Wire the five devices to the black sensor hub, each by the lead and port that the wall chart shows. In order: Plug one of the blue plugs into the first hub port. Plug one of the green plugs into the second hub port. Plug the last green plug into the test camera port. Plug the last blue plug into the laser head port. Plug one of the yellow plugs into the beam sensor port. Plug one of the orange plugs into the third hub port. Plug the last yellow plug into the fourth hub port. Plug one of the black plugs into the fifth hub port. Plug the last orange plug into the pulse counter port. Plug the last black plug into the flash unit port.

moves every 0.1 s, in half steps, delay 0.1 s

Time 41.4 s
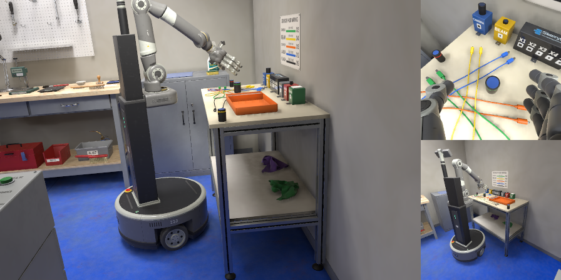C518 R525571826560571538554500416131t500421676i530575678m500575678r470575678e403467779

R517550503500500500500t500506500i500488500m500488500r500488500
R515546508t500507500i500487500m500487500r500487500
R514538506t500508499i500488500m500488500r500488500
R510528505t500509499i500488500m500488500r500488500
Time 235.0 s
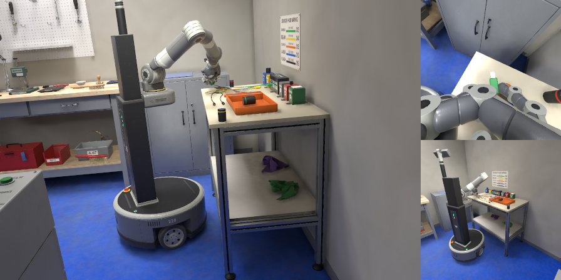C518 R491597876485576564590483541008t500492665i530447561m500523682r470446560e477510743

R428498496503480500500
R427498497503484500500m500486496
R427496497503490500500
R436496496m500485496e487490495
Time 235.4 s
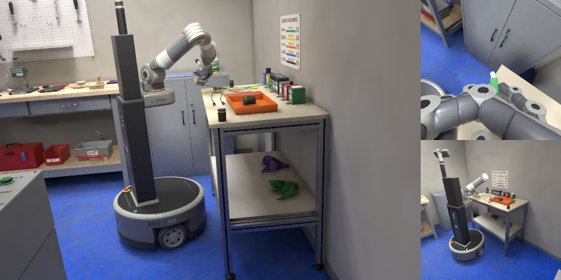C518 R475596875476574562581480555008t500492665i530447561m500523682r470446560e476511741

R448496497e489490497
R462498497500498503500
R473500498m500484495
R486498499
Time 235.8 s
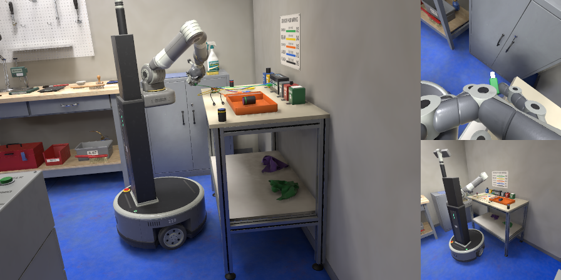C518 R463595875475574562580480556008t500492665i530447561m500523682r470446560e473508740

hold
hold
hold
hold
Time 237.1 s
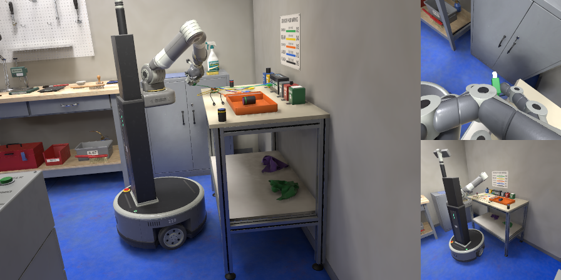C518 R461595874474574562580481556007t500496666i530447561m500526683r470446560e473508740

R509480498
R520456495
R534434487499504501500
R549424482494512505500
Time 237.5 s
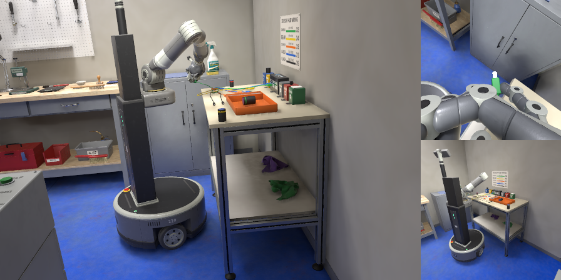C518 R464588873474574562581481556007t500496666i530447561m500526683r470446560e472508737

R559424475490524512500
R568430470485534519500
R574440465482544525500e455462498
R578450463482552530500e457462504
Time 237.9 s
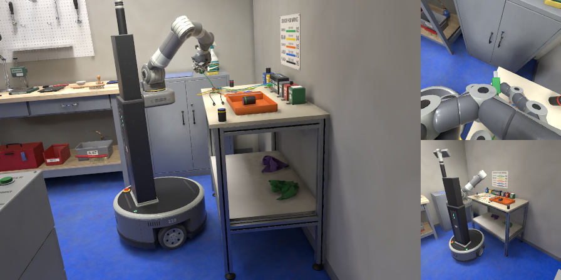C518 R478572867479577560592495538007t500496666i530447561m500526683r470446560e463503733

R579464465486556535500e466466510
R581474466489558538500e473468514
R578484469491558538500e481476512
R576492470497560538500e488486508
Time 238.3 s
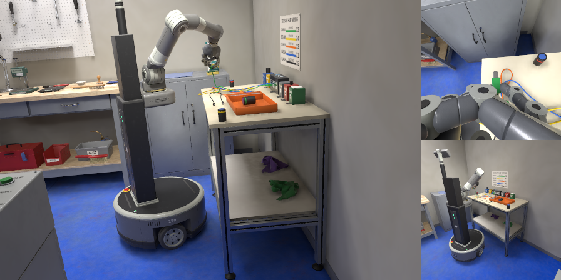C518 R496565860484578560597524495007t500496666i530447561m500526683r470446560e455495735

R575502472501560540500e494494503
R575508472506558538500e499502499
R575512475510558537500e500508489
R572516475513560534500e501512483
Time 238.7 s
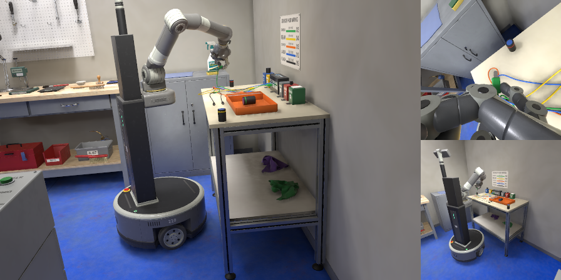C518 R513565854489573568573552456007t500496666i530447561m500526683r470446560e454494737

R570518476519560532500
R569520480524558529500
R566522483527560527500
R566524486529560525500
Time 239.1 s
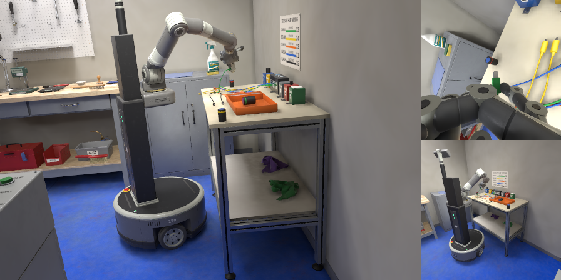C518 R529569849505561579532574441007t500496666i530447561m500526683r470446560e455498732

R565524491533560521500
R568528497536560516500
R575530504535556511500
R582532512531550507500
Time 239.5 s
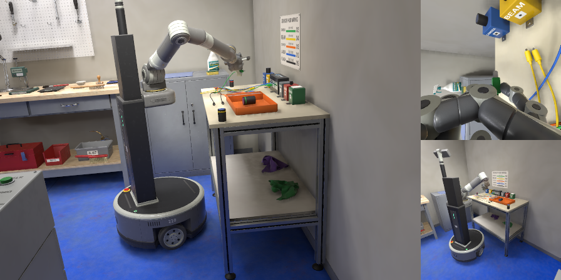C518 R545575848534543584494590456007t500496666i530447561m500526683r470446560e458508724

R574530519520534504500
R560520521508518500500
R543510520
R529506517
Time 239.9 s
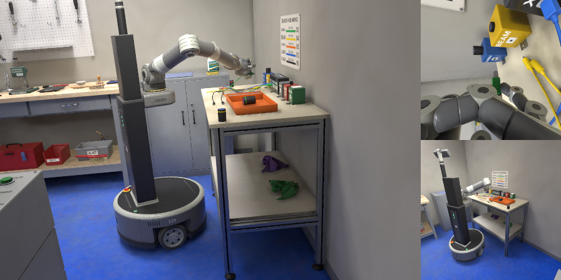C518 R561580852550534580483594470006t500496666i530447561m500526683r470446560e469525721

R514504509
R503500503501500499500
hold
hold
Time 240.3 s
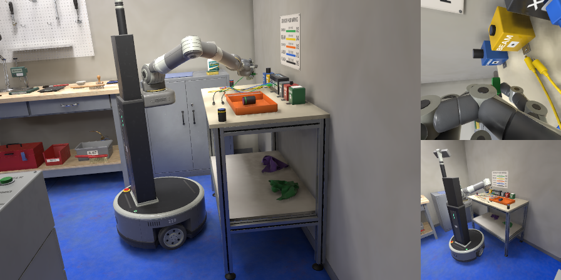C518 R564581853550534580484594471007t500496666i530447561m500526683r470446560e472527723

R500498500499502499500
hold
hold
hold
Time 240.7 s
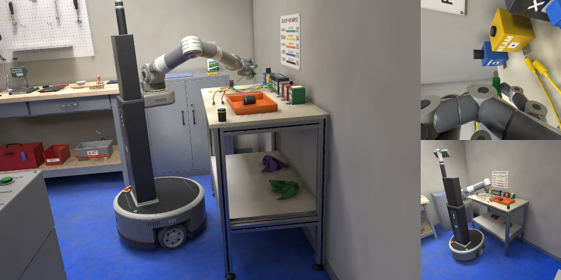C518 R564581853551534579484594470007t500496666i530447561m500526683r470446560e472527723

hold
R499500501
hold
hold
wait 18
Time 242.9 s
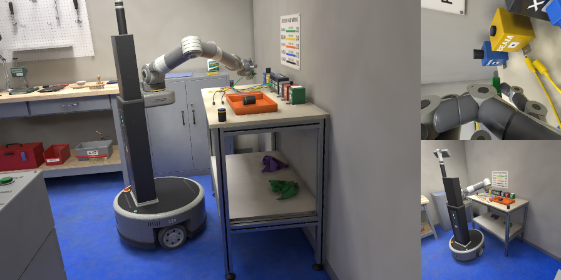C518 R564581853551534579484594470007t500496666i530447561m500526683r470446560e472527723

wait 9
R502500523
R505500544494498500500
R506502551482496498500
R504500545472494496500
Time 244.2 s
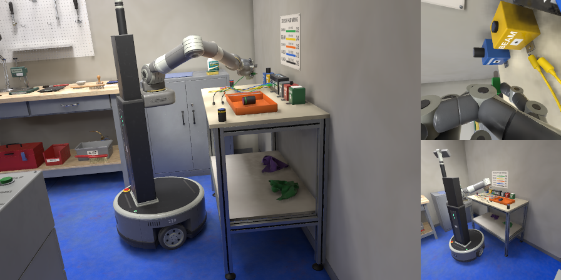C518 R564581858550535579484594469007t500496666i530447561m500526683r470446560e475525727

R501500543468494494500
R501500540465494494500
R503500533465494494500
R500500527465494494500
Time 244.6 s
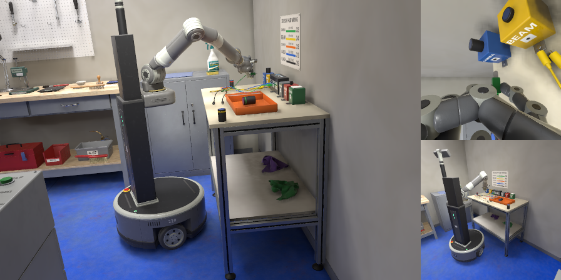C518 R565582868548551572490584447007t500496666i530447561m500526683r470446560e475503750

R500502524466494493500e467432620
R502502523466494493500e469450611
R501506518468496494500e469460605
R501506518469496493500e468468598
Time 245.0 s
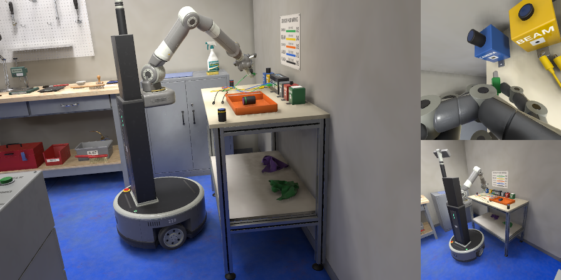C518 R565583873547565560498569427007t500496666i530447561m500526683r470446560e469488775

R501506518469496493500e469478594
R499506517469496493500
R498508515471494492500
R498510515471494492500
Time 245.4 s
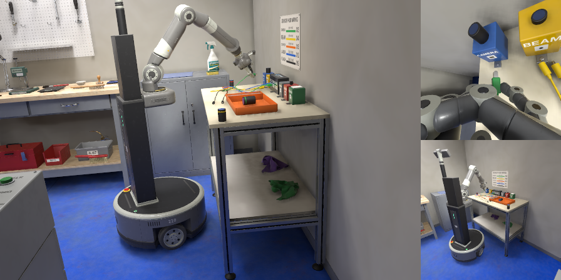C518 R566584877549574546505551414006t500496666i530447561m500526683r470446560e463484794

R499512514469496490500
R499512517469496490500
R499514517469494490500
R499518514468494489500
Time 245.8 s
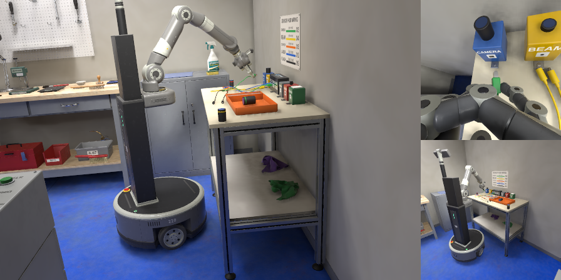C518 R566586880553579532512530405006t500496666i530447561m500526683r470446560e457483810

R498520515465494486500
R496524520462494486500
R498532521460492486500
R499542520457492483500e475544594
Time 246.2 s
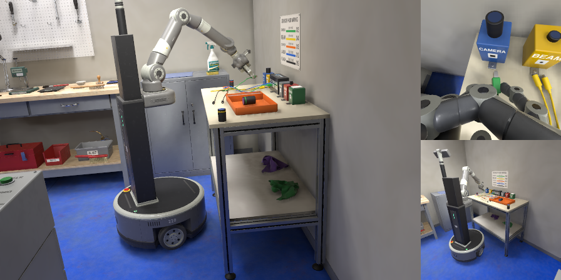C518 R566590883559579515519504402006t500496666i530447561m500526683r470446560e452487826

R499548520462494483500e480546587
R499550517478496488500e489542565
R502546509490498495500e497534541
R501534501e500522524
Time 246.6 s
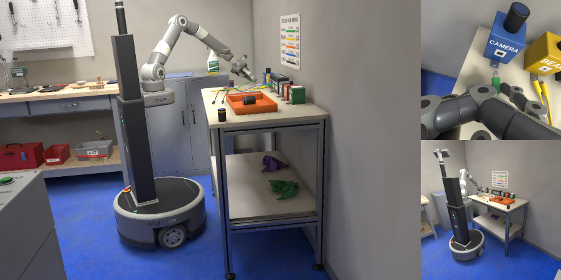C518 R566599887567574499523478405006t500496666i530447561m500526683r470446560e448496843

R500522500e501512513
R500514500e501508507
R500510500e501504504
Re501500501
